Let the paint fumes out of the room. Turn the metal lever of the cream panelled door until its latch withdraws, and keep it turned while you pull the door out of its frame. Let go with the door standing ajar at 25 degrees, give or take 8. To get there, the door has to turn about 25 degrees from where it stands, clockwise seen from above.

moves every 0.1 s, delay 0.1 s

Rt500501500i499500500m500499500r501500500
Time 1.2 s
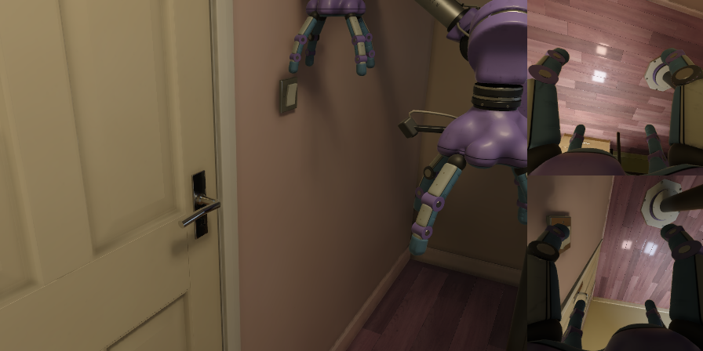C520 R542530543500600500543500410195t500390679i609500679m500609679r391500679 L577576408500600500457500590195t500610679i610500679m500390679r390500679

R501503494499502499500t500512500i488500500m500488500r512500500
R502507484497506498500
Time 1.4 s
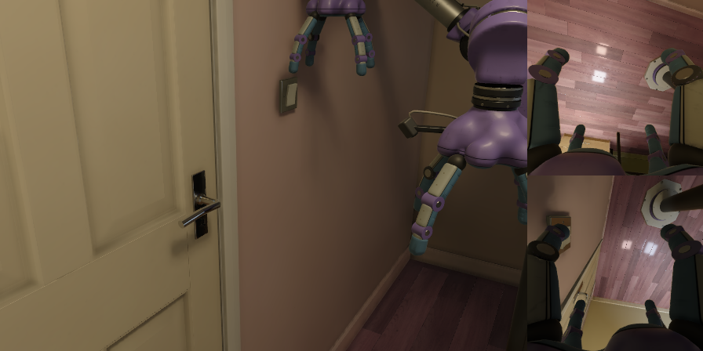C520 R542531542500600500542499409192t500394679i606500679m500605679r395500679 L577576409500600500457500590195t500610679i610500679m500390679r390500679

R499511476494509497500t500510499i489500499m500489499r511500499
R494512471492510497500t500506499i490500499m500490499r510500499
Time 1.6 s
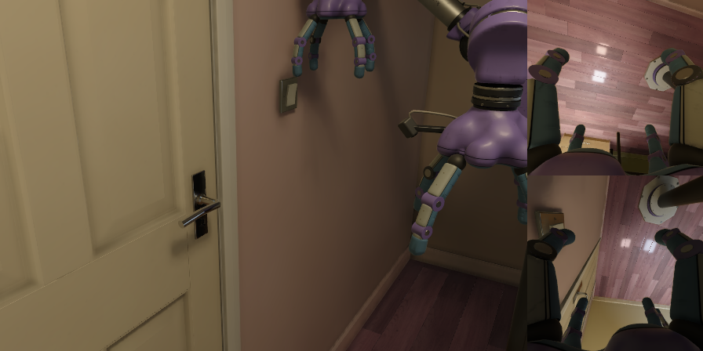C520 R542533537502600496537496407174t500403679i597500679m500597679r403500679 L577576408500600500457500590195t500610679i610500679m500390679r390500679

R488515468490511496500t500505500i489500500m500489500r511500500
R485517465488512496500t500506500i488500500m500488500r512500500
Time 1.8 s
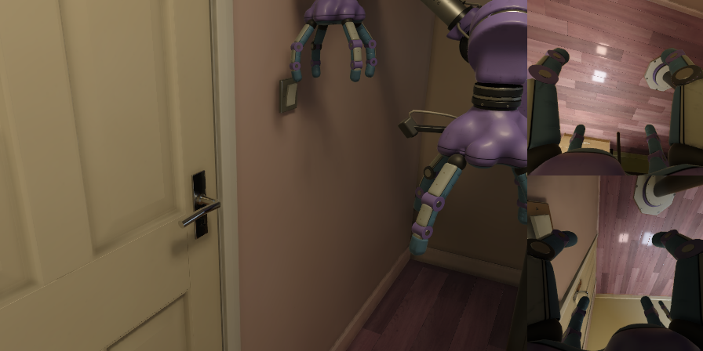C520 R540536530505599490529489405164t500406679i590500679m500590679r410500679 L577576409500600500457500590195t500610679i610500679m500390679r390500679

R482519464487513496500t500507500i487500500m500487500r513500500
R479520463487513496500t500508500i488500500m500488500r512500500
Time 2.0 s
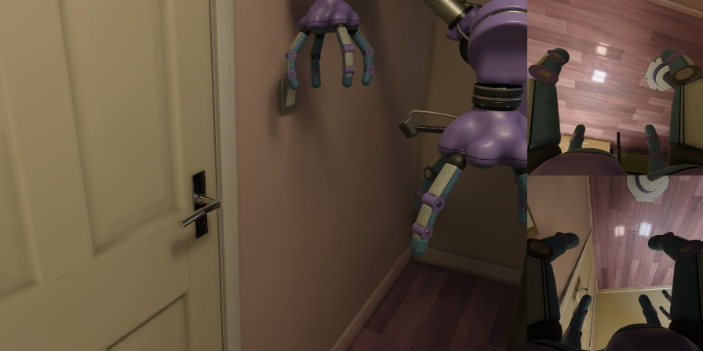C520 R536540522506598481520480404152t500411679i582500679m500582679r418500679 L577576409500600500457500590195t500610679i610500679m500390679r390500679

R477522462487513496500t500508500i488500500m500488500r512500500
R475523462486514496500t500509500i495500500m500495500r505500500
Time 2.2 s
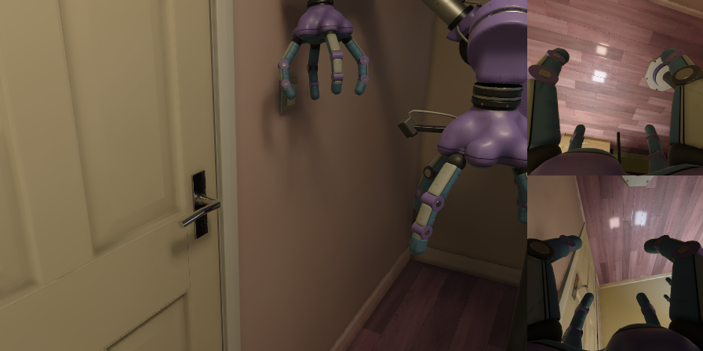C520 R532544514507596472510471405140t500416679i575500679m500575679r425500679 L577576408500600500457500590195t500610679i610500679m500390679r390500679

R475523463486514497500t500509500i496500500m500496500r504500500
R474523463486514497500t500510500i498500500m500498500r502500500
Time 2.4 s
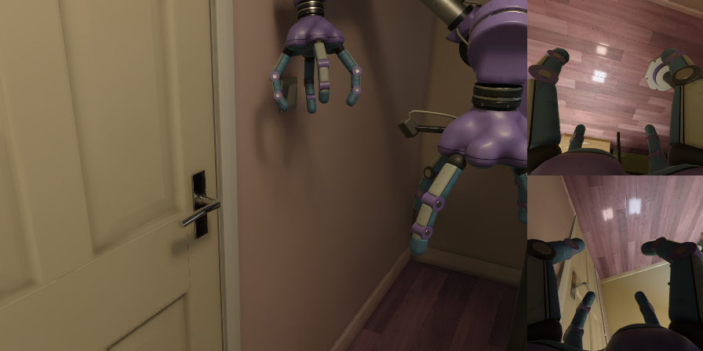C520 R527549506507592462500462407131t500422679i573500679m500573679r427500679 L577576409500600500457500590195t500610679i610500679m500390679r390500679

R473524463485515497500t500501500i494500500m500494500r506500500
R472524465485515497500t500509500i481500498m500481498r519500498
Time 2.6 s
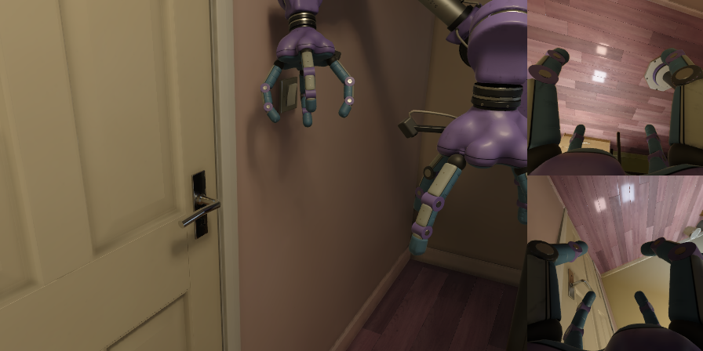C520 R521554498505588453489454412125t500426679i571500679m500571679r429500679 L577576408500600500457500590195t500610679i610500679m500390679r390500679

R472523467486515497500t500504500i495500500m500494500r506500500
R473523468486515497500t500503500i505500500m500505500r495500500
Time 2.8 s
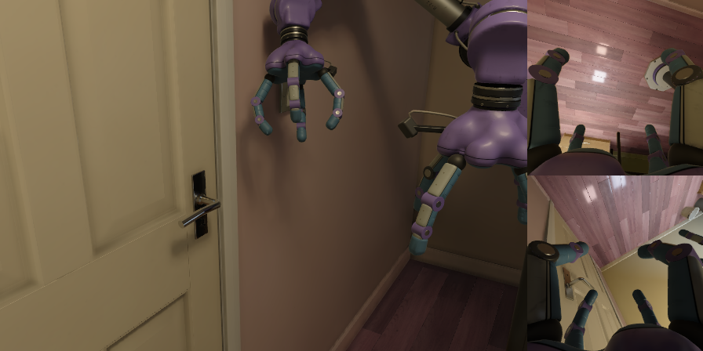C520 R515559491502583445479446418110t500431679i560500678m500560678r440500678 L577576409500600500457500590195t500610679i610500679m500390679r390500679

R474522470486515498500m500511501r489500501
R476521472487514498500t500499500
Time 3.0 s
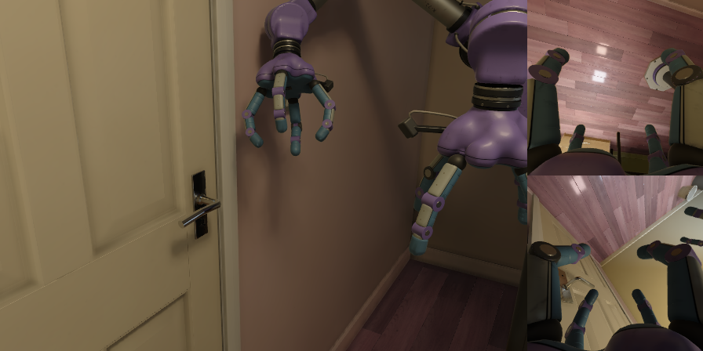C520 R510563484497578437470439427118t500430679i568500679m500568679r432500679 L577576408500600500457500590195t500610679i610500679m500390679r390500679

R479519475488514498500
R479518478489514498500
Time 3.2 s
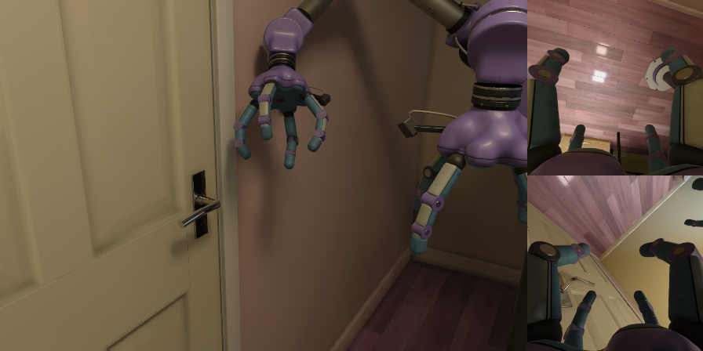C520 R505567478492572431462434435121t500430679i570500678m500570679r430500679 L577576408500600500457500590195t500610679i610500679m500390679r390500679

R480516483489513498500
R482514485490512498500
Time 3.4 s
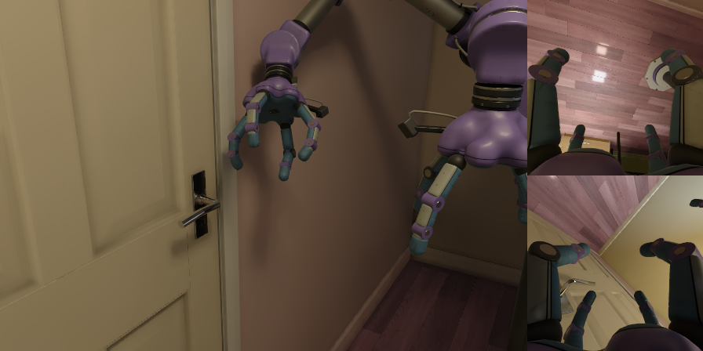C520 R501570474487567427455431444121t500430679i570500678m500571679r429500679 L577576409500600500457500590195t500610679i610500679m500390679r390500679

R484512488491510498500
R486510491492508499500
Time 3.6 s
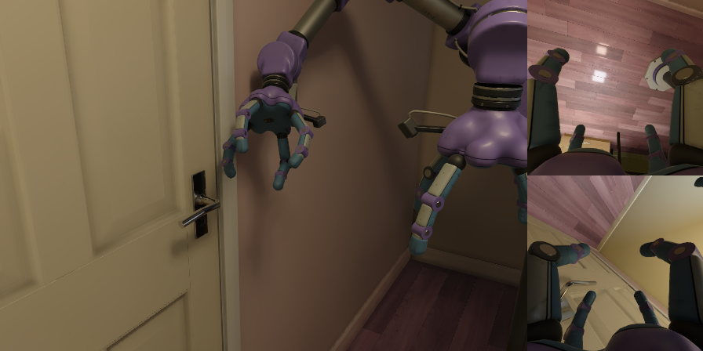C520 R497573472483563424450428452121t500430679i570500678m500571679r429500679 L577576408500600500457500590195t500610679i610500679m500390679r390500679

R490507495494506500500
R495503498
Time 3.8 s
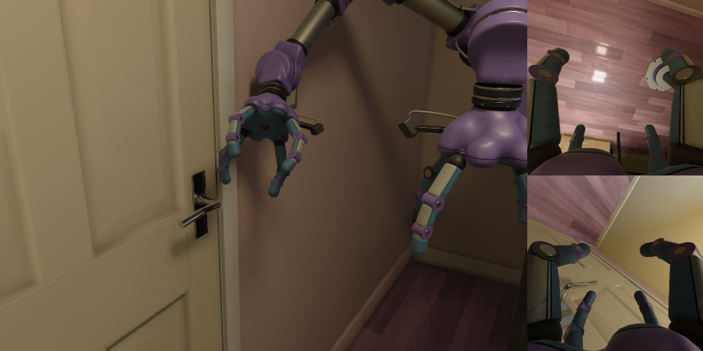C520 R494575470479560422447426457121t500430679i570500678m500571679r429500679 L577576408500600500457500590195t500610679i610500679m500390679r390500679

hold
hold
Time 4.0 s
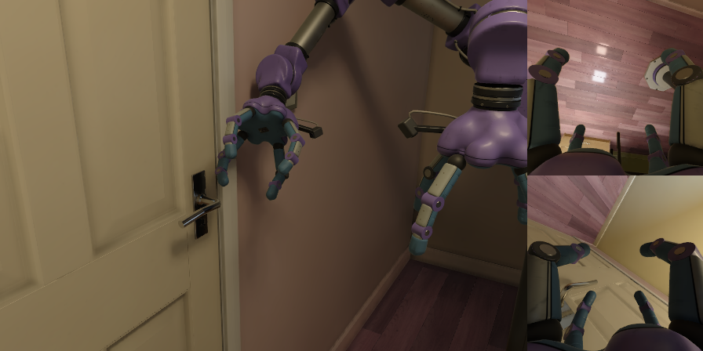C520 R494575470479559422447426458121t500430679i570500678m500571679r429500679 L577576408500600500457500590195t500610679i610500679m500390679r390500679

R499501499
R492506495497502500500
